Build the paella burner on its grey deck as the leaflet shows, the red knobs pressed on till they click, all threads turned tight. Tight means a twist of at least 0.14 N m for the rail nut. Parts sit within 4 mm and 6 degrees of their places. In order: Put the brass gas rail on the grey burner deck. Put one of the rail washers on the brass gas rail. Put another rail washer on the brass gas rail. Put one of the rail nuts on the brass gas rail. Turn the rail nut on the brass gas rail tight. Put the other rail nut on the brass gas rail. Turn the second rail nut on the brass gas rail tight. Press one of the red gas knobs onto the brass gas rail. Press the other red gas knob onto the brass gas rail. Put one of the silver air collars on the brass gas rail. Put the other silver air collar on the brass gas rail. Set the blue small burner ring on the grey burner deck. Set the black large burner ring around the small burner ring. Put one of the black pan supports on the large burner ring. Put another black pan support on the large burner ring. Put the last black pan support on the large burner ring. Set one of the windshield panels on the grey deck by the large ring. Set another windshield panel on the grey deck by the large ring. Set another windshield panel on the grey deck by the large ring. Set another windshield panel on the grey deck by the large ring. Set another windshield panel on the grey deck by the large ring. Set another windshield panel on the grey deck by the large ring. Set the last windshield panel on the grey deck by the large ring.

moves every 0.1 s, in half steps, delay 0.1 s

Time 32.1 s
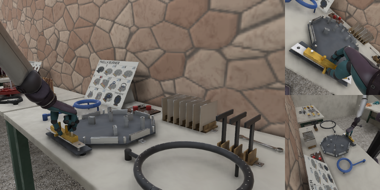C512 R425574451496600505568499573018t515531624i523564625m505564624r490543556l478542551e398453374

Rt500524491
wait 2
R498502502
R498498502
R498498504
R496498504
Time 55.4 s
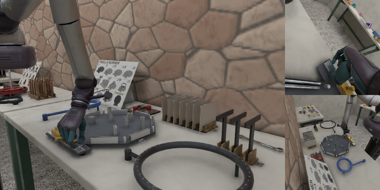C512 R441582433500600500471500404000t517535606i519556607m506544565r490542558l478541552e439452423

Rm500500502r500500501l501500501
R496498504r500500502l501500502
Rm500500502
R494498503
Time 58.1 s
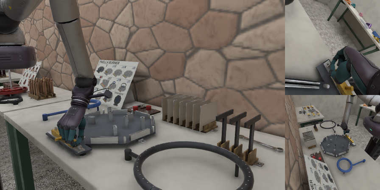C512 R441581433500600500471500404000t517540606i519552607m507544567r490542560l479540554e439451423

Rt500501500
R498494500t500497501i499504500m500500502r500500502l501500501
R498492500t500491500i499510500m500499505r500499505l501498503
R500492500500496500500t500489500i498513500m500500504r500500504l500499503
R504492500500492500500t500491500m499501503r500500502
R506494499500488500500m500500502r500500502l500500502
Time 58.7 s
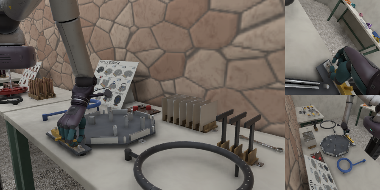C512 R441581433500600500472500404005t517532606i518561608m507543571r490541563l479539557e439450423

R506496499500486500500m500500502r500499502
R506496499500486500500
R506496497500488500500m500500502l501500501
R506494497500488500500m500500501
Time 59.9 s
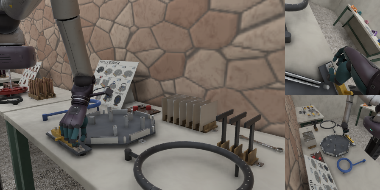C512 R444581432500600500485500401012t517528606i517566608m506544574r490540566l479539559e440449425

R498526500
R498518500
hold
hold
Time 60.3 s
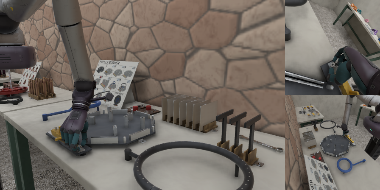C512 R444585432500600500483500401012t517528606i517566608m506544574r490540566l479539559e441453425

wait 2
Rt500505500i500495500
hold
Ri500495500
Rt500502500i500495500
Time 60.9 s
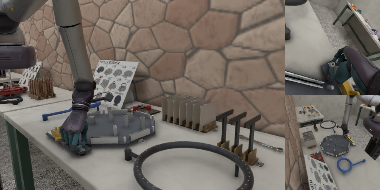C512 R444585432500600500483500401007t517531606i518562608m506544574r490540566l479539559e441454425

Ri500495500
Rt500498500i500499500
Rt500501498i500499498m500500498r500500498l500500499
Rm500500497r500500497l500500497
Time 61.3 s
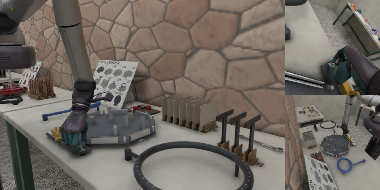C512 R444585432500600500483500401005t517531607i518559608m506544574r490540566l479539559e441453425

R498494500t501504498i501497499m500500497r500500497
R500488500t501503500m500500497r500500497l500500498
R500480500m500500497r500500497l500501498
R502474500i500497499m500500497
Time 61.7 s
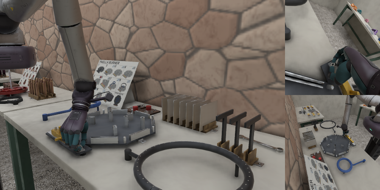C512 R444585432500600500483500401004t518533606i519559608m507544570r490540562l479539556e441453425

R500470500t500502499m500500497r500501498l500501498
R500470500e489476493
R500474500
hold
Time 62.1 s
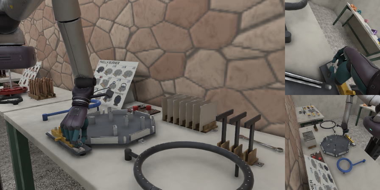C512 R444581432500600500483500401004t518533606i518559608m507544567r490541560l478541554e440449425

hold
hold
hold
R497488510
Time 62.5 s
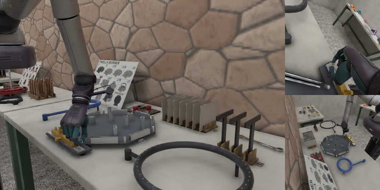C512 R444579432500600500483500401004t518533606i518559608m507544566r490541559l478541554e439448424

R496482522
R495476545500496500500
R495478565500494500500
R491484585500488500500
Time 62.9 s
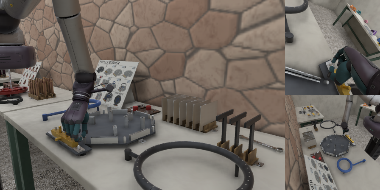C512 R444577436500600500484500401004t518533606i518559608m507544566r490541559l478541554e440447426

R490490600500484500500e536516555
R489496604500482500500e538526560
R488502602500482500500e538532560
R491516585500486500500
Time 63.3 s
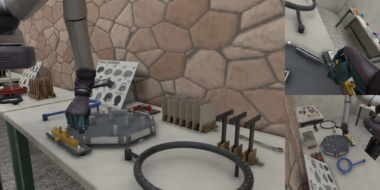C512 R443576451500600500492500400004t518533606i518559608m507544566r490541559l478541554e445449434

R491530567500490500500
R495542545
R495544531
R496540517
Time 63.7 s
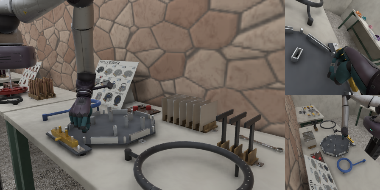C512 R442581462500600499498499400004t518533606i518559608m507544566r490541559l478541554e450455442

R497532508
hold
hold
hold
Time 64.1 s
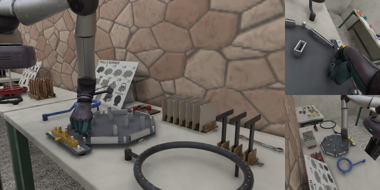C512 R442586463500600500498500400004t518533606i518559608m507544566r490541559l478541554e452461445

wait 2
Rt500501499i500498499
Rt501500500i500499500
Rt500497501i500502500
Rt500495501i500504500
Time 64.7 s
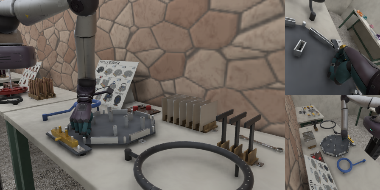C512 R442586463500600500498500400004t518533606i518559608m507544566r490541559l478541554e452462445

Rt499494501i499507499m500500502r500500502l500500501
Rt499498500i499505500m500500505r500499504l500500502
Rt499500499m500500506r500499505
Rt500501499l500500502
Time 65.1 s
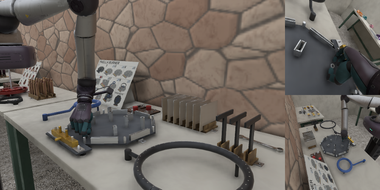C512 R442586463500600500498500400013t518527607i517566608m507544569r490541561l478541555e452462445

Rm500500503r500500502
R498492500r500500502l500500502
R498486500
R498480500l501499503
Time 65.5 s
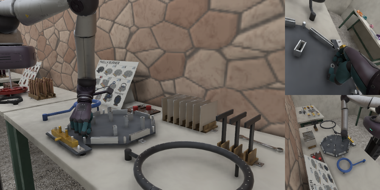C512 R442586463500600500498500400012t517528606i517566608m507544574r490540566l478541557e452462445

R498480498
Rl501499501
hold
hold
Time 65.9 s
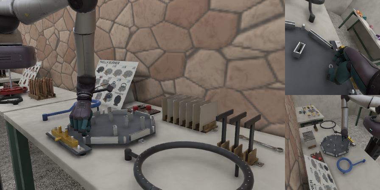C512 R442583463500600500498500400012t517528606i517566608m507544574r490540566l479539560e452459445

hold
R496504500
R492512503502500500500
R492518503
R494518501
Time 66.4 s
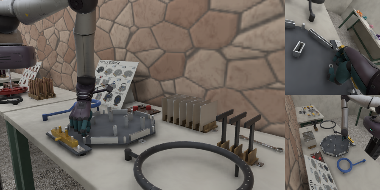C512 R441585464500600500498500400012t517528606i517566608m507544574r490540566l479539559e452460445

R496512500
hold
R498502500
hold
hold
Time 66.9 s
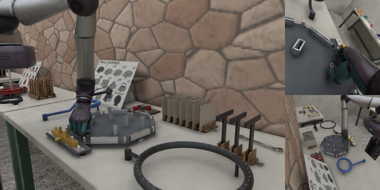C512 R441587464500600500498500400012t517528606i517566607m507544574r490540566l479539559e452462445

Rt500505500i500496501
hold
Ri500496501
Ri500496501
Rt500501500i500496501
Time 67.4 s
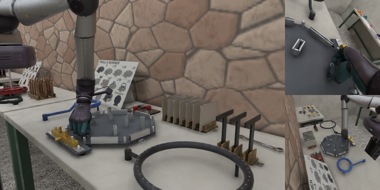C512 R441587463500600500498500400005t517533606i518562607m507544574r490540566l479539559e452462445

Rt500502500i500496501
Rt500503500i500496501
Rt500499500i500499500
Rt501502498i501497498m500500498r500501498l500500499
Rm500500497r500500497l500500497
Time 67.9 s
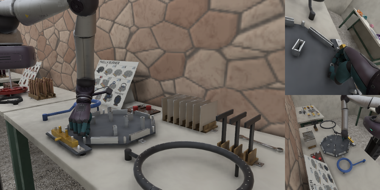C512 R441586463500600500498500400003t517533607i518559608m507544574r490540566l479539559e452462445

R498494502t500504498i500497499m500500497r500500497
R498482502m500500497r500500497l501500497e495492492
R498466500m500500497r500500497
R498452498i501496499m500500497r500500497l500501498
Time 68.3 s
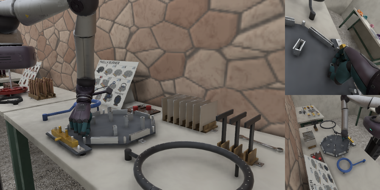C512 R441586464500600500498500400003t517534606i518559608m507544570r490540562l479539556e452462445

R499436486500502500500
R499424468500508500500i501496498m500500497r500501498l500501498
R500414440500514500500
R499410414500522500500e436400424
